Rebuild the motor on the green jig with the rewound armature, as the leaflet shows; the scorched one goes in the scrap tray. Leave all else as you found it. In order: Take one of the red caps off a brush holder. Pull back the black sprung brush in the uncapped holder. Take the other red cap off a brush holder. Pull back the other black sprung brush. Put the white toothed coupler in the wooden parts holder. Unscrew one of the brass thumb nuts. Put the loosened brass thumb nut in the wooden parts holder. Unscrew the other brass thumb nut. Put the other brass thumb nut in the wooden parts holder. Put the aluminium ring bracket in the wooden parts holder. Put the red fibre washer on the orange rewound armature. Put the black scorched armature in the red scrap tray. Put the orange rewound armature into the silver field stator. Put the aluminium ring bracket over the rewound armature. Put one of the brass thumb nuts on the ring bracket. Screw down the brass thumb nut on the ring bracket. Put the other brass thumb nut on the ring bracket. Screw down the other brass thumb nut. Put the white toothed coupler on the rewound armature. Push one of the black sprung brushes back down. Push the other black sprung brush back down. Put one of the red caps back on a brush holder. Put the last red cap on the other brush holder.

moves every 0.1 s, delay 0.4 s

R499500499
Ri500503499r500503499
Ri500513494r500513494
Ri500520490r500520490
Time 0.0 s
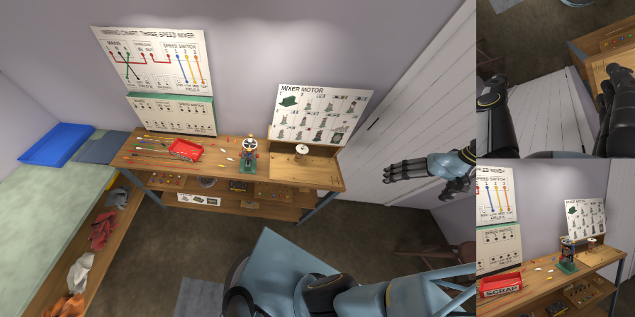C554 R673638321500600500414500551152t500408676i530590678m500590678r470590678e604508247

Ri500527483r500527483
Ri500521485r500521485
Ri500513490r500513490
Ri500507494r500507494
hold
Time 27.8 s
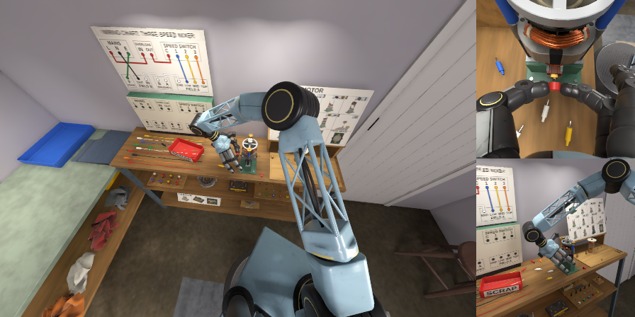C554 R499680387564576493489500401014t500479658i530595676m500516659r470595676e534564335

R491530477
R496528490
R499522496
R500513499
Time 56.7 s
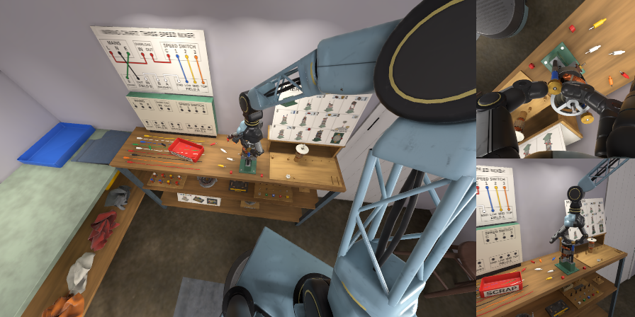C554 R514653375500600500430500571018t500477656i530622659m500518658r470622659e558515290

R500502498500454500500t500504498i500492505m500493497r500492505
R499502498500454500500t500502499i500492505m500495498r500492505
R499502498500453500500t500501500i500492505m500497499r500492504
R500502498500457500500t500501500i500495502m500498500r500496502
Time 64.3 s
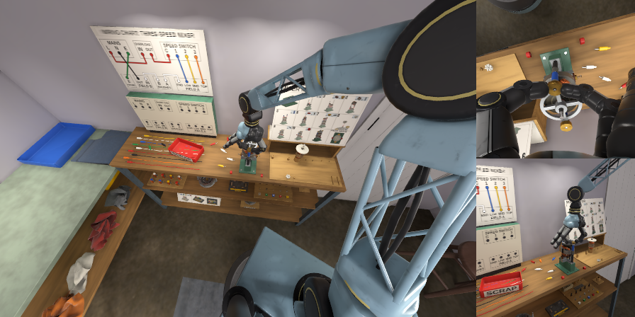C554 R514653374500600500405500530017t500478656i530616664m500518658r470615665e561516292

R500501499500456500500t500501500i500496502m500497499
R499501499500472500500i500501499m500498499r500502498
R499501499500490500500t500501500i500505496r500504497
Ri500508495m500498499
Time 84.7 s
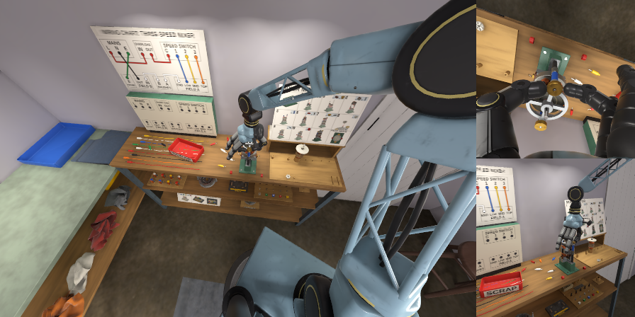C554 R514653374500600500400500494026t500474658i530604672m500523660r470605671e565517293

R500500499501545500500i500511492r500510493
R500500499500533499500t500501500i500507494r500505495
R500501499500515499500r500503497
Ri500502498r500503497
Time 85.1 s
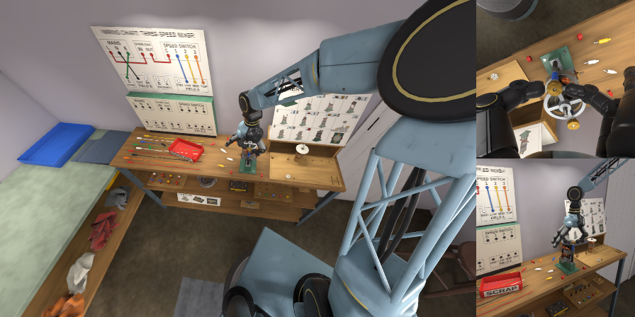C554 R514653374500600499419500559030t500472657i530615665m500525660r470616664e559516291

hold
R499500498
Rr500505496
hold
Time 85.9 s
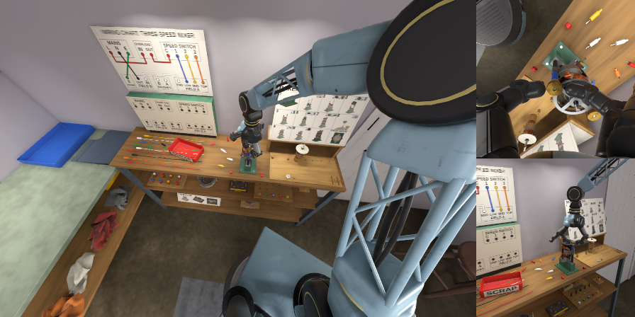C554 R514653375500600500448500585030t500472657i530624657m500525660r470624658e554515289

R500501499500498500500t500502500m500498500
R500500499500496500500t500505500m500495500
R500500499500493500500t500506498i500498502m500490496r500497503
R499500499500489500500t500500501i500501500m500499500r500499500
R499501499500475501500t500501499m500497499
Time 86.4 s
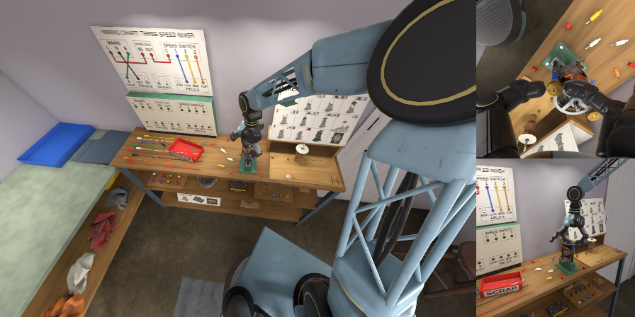C554 R514653374500600500447500585030t500472657i530624657m500525660r470625657e554515289

R499501499500461501500t500508496i500496503m500486494r500497502
R500501499500455500500t500515492i500493506m500476487r500496503
R499500499500454500500i500491507m500479488r500495504
R499500499500454500500t500512495i500493505m500482491r500495504
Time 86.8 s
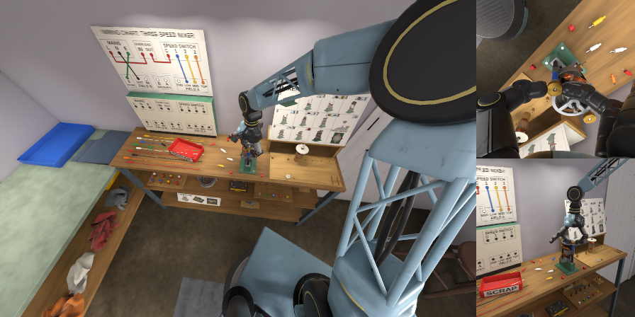C554 R514653374500600500435500576022t500475658i530625657m500520659r470622659e555515289

R500500499500454501500t500508497i500495504m500488495r500496503
R499500499500454501500t500506498i500498501m500492497r500497502
R499500499501453500500t500504499m500494498r500497502
R499501499501453500500t500503499i500499500m500496498
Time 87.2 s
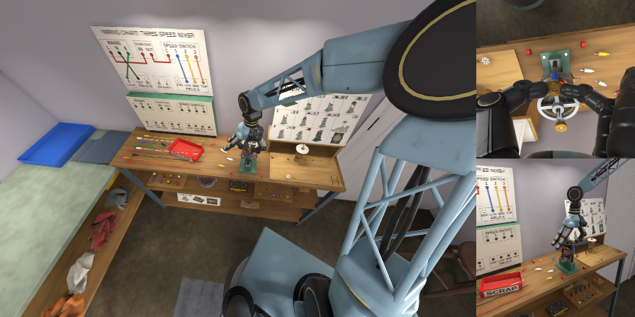C554 R514653374500600499402500520017t500477657i530612667m500517658r470612667e561516292

R499501498500457500500t500502499i500497502m500496498
R500501499499474500500m500497499r500502498
R499501499500491500500t500501500i500500499m500498499r500504497
Ri500505497
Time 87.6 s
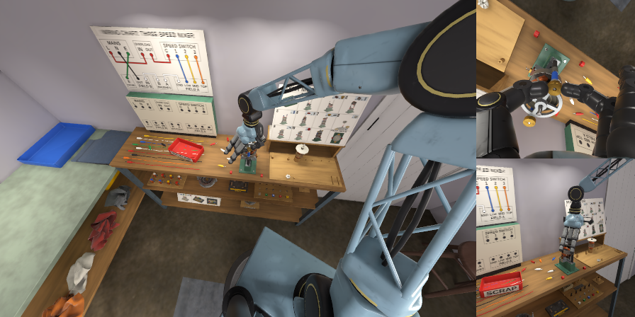C554 R514652374500600500412500452018t500477657i530608670m500518659r470608670e568518294

Ri500506496m500498499r500502498
R500501499500501500500t500501500i500503498m500499500r500501499
R499501499500504500500i500495502r500499500
R499501499500510500500t500500499i500497501m500501500r500499501
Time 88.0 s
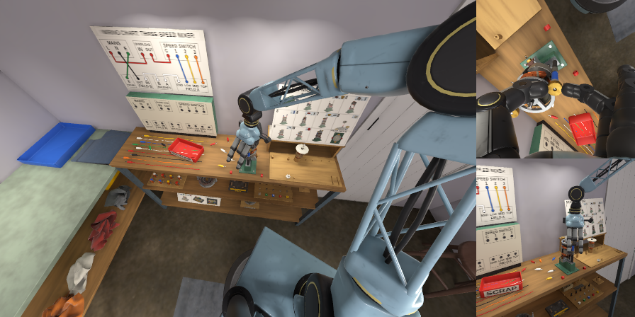C554 R514652374500600500432500427019t500476657i530605672m500519660r470609669e572519296

R499501499500525500500t500499500i500498501
R499501499500540500500i500498501m500501500
R499500499500547500500t500498500i500505496m500501500
R500500499500548500500t500496500m500503500
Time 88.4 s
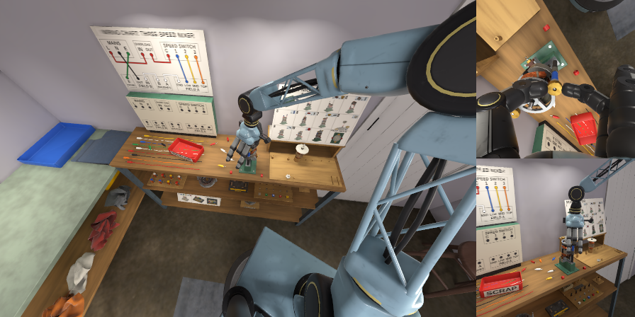C554 R514652374500600500429500430020t500476658i530603673m500519660r470611668e572519296

R500500499500548499500t500496500m500504500
R499500499500547499500t500497500i500510494r500503498
R499501500500546500500t500499500i500517489m500502500r500509494
R501501500500546500500t500501500i500517489r500511492
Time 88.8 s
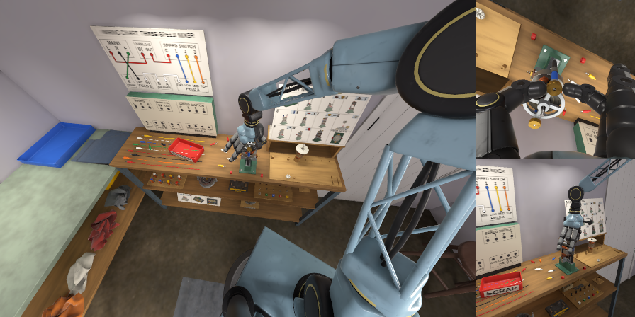C554 R514653374500600500404500472023t500474658i530597677m500521660r470610668e566517294

R501500499500546500500i500519486m500501500r500509492
R500500499500543500500i500511491r500506495
R499500499500528500500i500507494r500505496
Ri500504496
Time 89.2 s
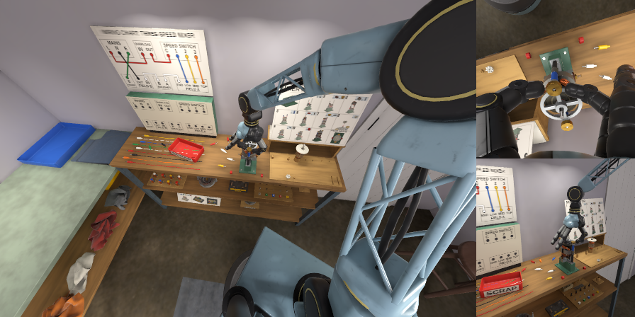C554 R514653375500600500413500549030t500471658i530608670m500525660r470616665e559516291

R500501498500501499500r500503497
hold
R500501499500500500500r500503497
hold
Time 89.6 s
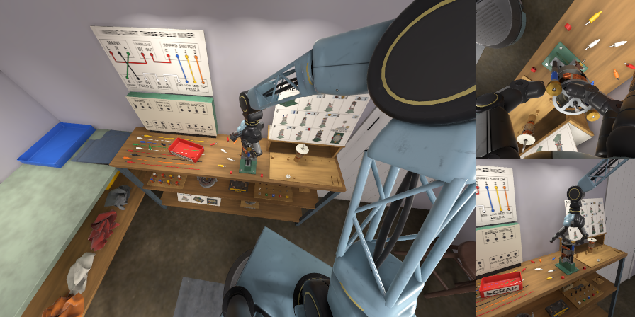C554 R514653375499600500448500585030t500472658i530622659m500525660r470622659e555515289

R500500499t500501500m500499500r500503497
R499500499500498500500t500505500m500495500
R500500499500496500500t500505498i500498502m500492497r500502498
R500501499500493500500t500500501i500501500m500499500r500503497
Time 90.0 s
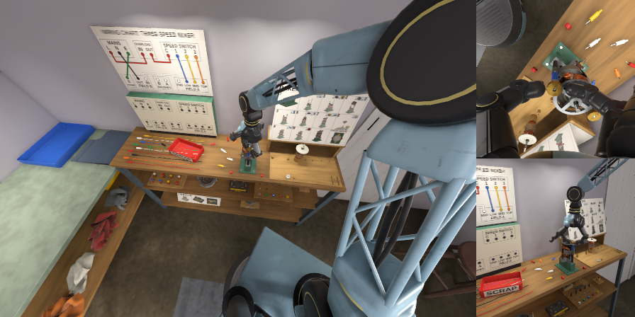C554 R514653375500600500448500585030t500472658i530624657m500525660r470622660e554515289

R500501499501489500500t500499500m500499500
R499500499501477500500t500507497i500496503m500488495r500501499
R499500498500463500500t500515492i500493506m500476487r500498502
R500500498500455500500t500517491i500493506m500475485r500494505
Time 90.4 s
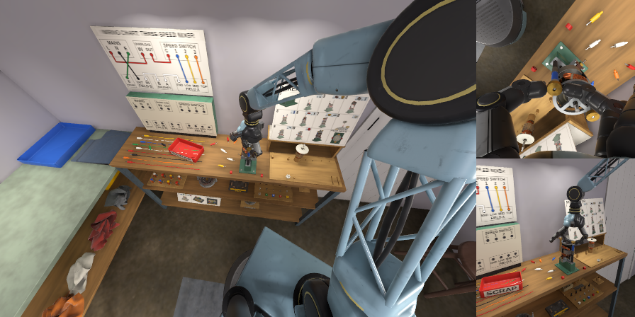C554 R514653375500600500444500583022t500475657i530624658m500520659r470621660e555515289

R500500498500453500500t500512494i500492506m500481490r500492506
R499500498500454500500t500510496i500492506m500485493r500492506
R499500499500454500500t500507498i500492506m500490496r500493505
R500500499500454501500t500504499i500492505m500493498r500495503
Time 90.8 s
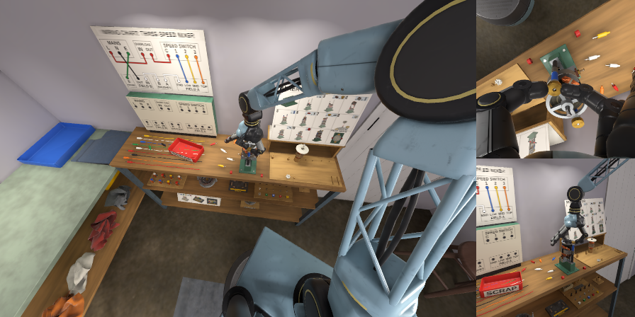C554 R514653374500600500416500554017t500477657i530620661m500517658r470618663e557515290

R500501498500454501500t500503499i500492505m500495499r500497502
R500501498500453500500t500502499i500492505m500496499r500498501
R499501499500455500500i500494503m500497498
R499502499500472500500t500501500i500499500m500498499r500501499
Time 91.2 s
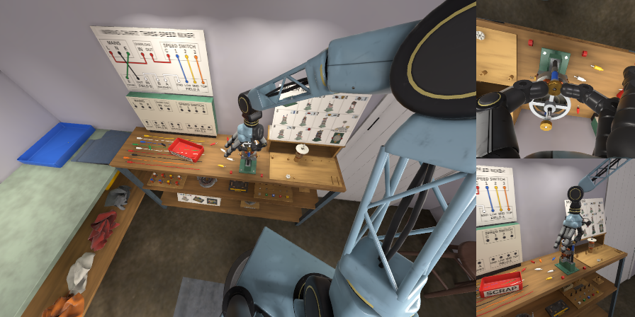C554 R514653374500600500400500496017t500477657i530612667m500517659r470610669e564517293

R500501499500490500500i500504498r500503498
R499501499i500508495m500498500r500504497
Rt500501500i500508495r500504497
R500501499500501500500m500499500
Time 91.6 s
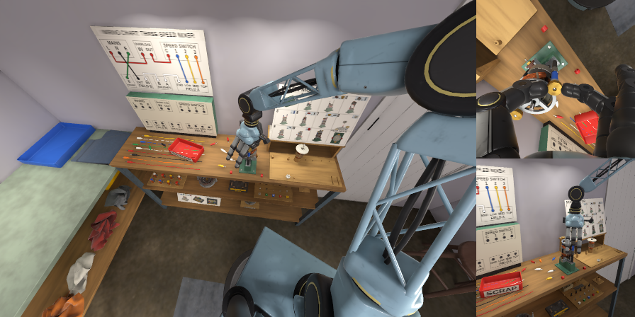C554 R514652374500600500429500429019t500476658i530601673m500519659r470606671e571519296

R499501499500503500500t500501500i500499501m500499500r500499500
R499501499500509500500t500499500i500495503m500500499r500497502
R500501499500524500500m500501500r500498502
R500501499500539500500t500498500i500497502
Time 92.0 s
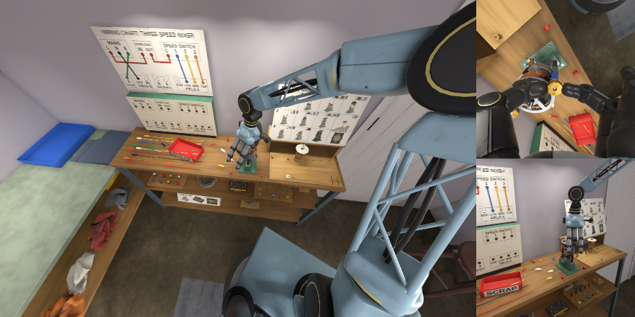C554 R514652374500600500432500427020t500476658i530609668m500519660r470611668e572519296

R499500499500547500500m500501500
R499500500500548499500t500496500m500503500
R500500500500547499500t500495500m500504500
R500500499500547500500t500497500i500504497m500504500r500503498
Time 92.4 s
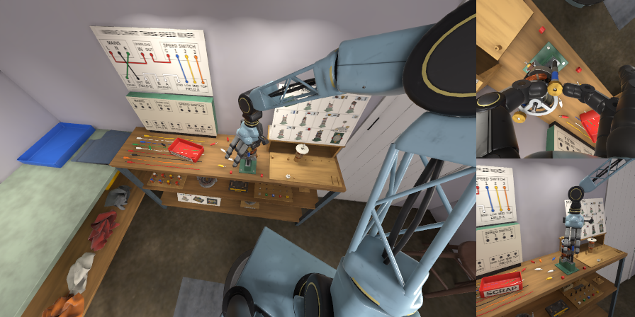C554 R514653374500600500416500446022t500475658i530606671m500520660r470609669e570519295

R500500499500546500500t500499500i500512492r500509493
R500501499500546499500t500501500i500515490r500509493
R500501499500546499500i500512491r500510492
R500500499501544500500i500507494r500508493
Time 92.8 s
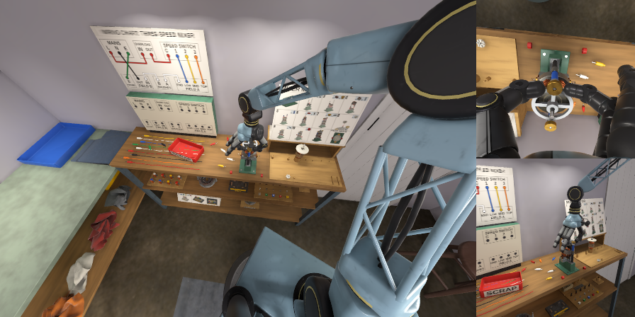C554 R514653374500600500401500514029t500471658i530605671m500524660r470609670e563517292

R500500499501530500500t500501500i500505496r500506495
R500500499500512500500
hold
hold
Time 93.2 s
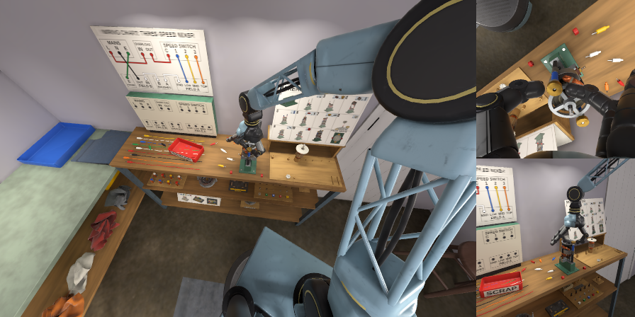C554 R514653374500600499427500568031t500471658i530620661m500525660r470618662e557515290

R499501498500497500500t500501500i500501499m500499500
R499501498500495500500t500504500m500496500
R500501499500493500500t500505500m500495500r500500499
R500500499500489500500t500502499i500499500m500496499r500499500
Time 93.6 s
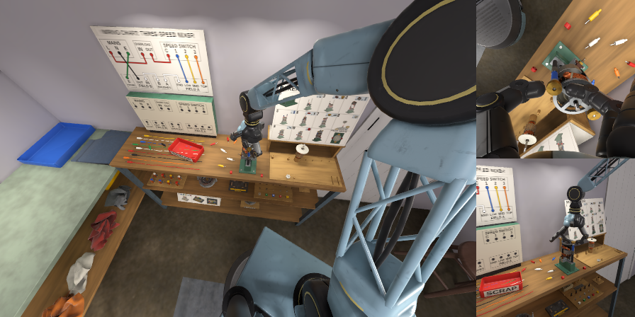C554 R514653375500600500448500585030t500472658i530624658m500525660r470624657e554515289

R499500499500475500500t500509495i500495504m500485492r500496504
R499500499500461500500t500516491i500493506m500475484r500495504
R500500499500455500500t500515492i500492506m500479488r500492506
R499500498501454500500t500514494i500492506m500481491r500490508
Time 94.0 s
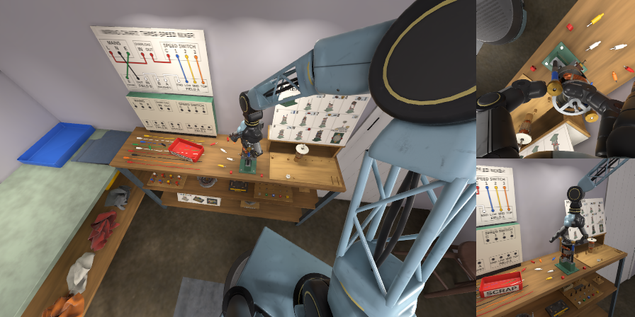C554 R514653375500600500441500581023t500475658i530625657m500522660r470623658e555515289

R499500499501454500500t500511496i500492506m500485494r500494505
R499500499500454500500t500508497i500492505m500488496r500497502
R499501499500454500500t500506498i500492505m500492497r500498501
R499501498500453501500t500504499i500492505m500494498r500498501
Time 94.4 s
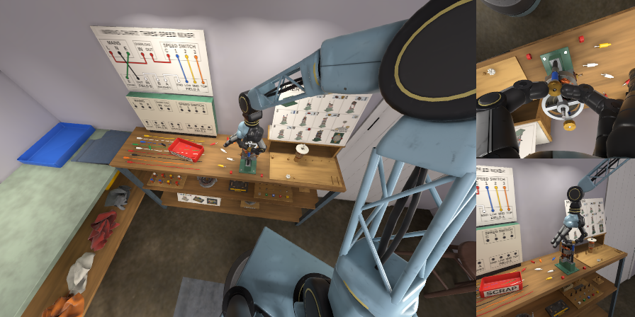C554 R514653374500600499410500544017t500478656i530618663m500517657r470616664e559516291

R499501498500453500500t500503499i500492505m500496499r500496502
R500501498500457500500t500502499i500492504m500498499r500496502
R499501499500474500500t500501499i500496502m500499499
R499501499500491500500i500503499
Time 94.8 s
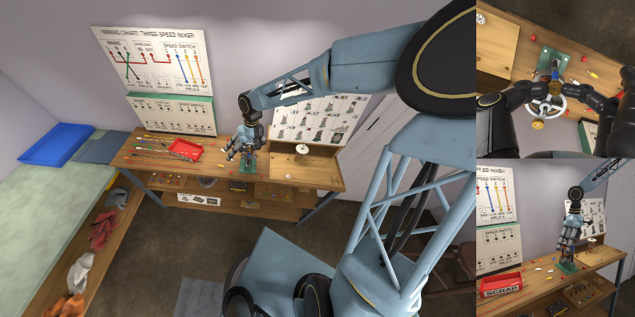C554 R514652374500600500405500469018t500478657i530607670m500518659r470608670e566517293

Rt500501500i500508496m500499500r500503498
Ri500510494r500506496
Ri500508495r500507496
Ri500504497r500504498
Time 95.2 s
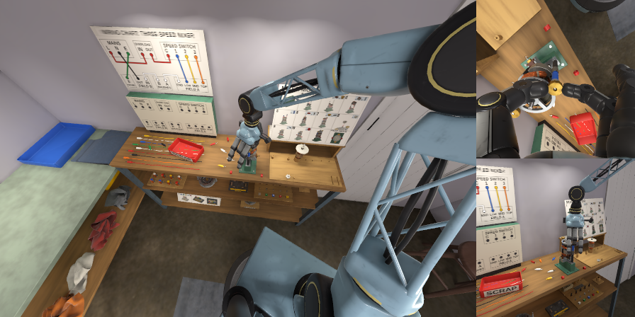C554 R514652374500600500432500427020t500477657i530599674m500520659r470604672e572519296

R499501499500503500500t500501500i500498501m500499500r500498501
R499501499500508500500t500500499i500495503m500501500r500495503
R499501499500522500500t500499500
R499501499500538500500m500501500
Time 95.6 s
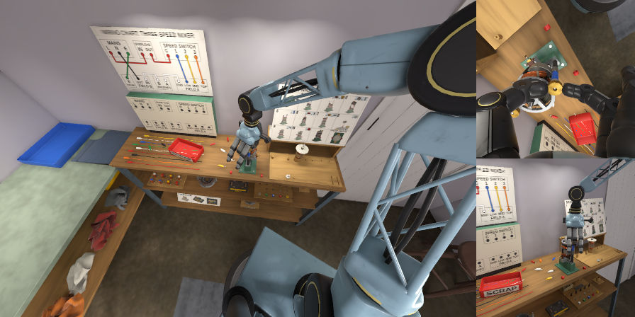C554 R514652374500600500432500427020t500476658i530610668m500520659r470611668e572519296

R499501499500546500500t500498500m500501500
R500501499500548499500t500497500m500503500
R500500499500548499500t500496500
R499500499500547500500t500498500i500503498m500503500r500503498
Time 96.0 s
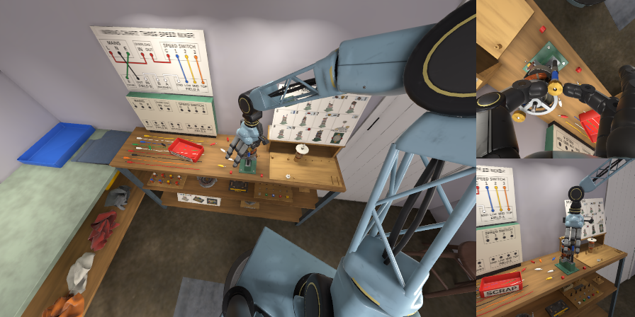C554 R514653374500600500417500445022t500476658i530606671m500521660r470607670e570519295

R500500499500546500500i500511493r500510493
R501500499500546500500i500514491r500514490
R500500499500546500500i500513490m500501500r500513490
R500500499500545499500i500508493r500508493
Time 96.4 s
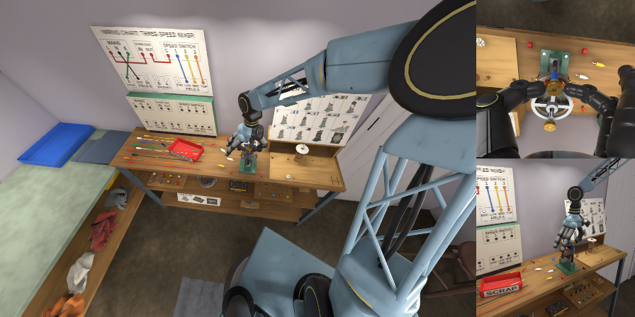C554 R514653374500600500400500504027t500473658i530606671m500523660r470606671e563516292

R500501499500532499500i500505495r500505496
R500501499500513500500i500503497
hold
R500500499i500501499
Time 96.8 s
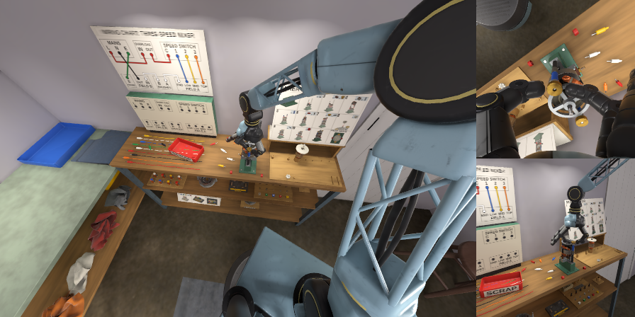C554 R514653374499600500432500573030t500472658i530620661m500525660r470621660e557515290

Rt500501500
R499501499500498500500t500505500i500501500m500496500r500500499
R500501499500497500500t500505500m500495500
R500500499500494500500t500503499i500499501m500495498r500500499
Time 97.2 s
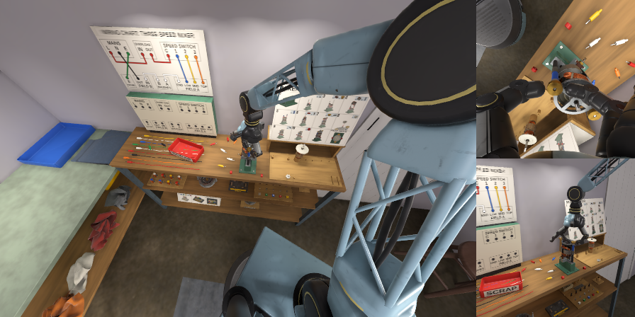C554 R514653375500600500448500585030t500472658i530624657m500525660r470624657e554515289

R499500499500491500500t500511495i500496504m500483491r500499500
R499500499500480500500t500517490i500493506m500474484r500498502
R499501499501465500500i500491507m500478487r500495504
R499500499501456500500t500515492i500492506m500479489r500495504
